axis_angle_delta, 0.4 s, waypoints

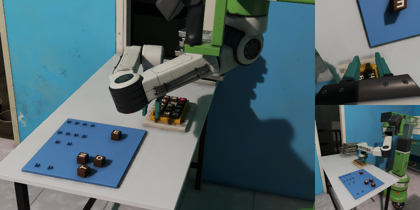R 623 -103 80, 0 1 -100, 100 -7 0, 40. Base. Camera 288 1256 811, 20 -87 -45, -97 -24 4

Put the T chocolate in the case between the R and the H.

position: 5.4 14.6 0.0; rotation: -0.05 0.02 -1.00 4.6
base: 0.0 0.0 0.0
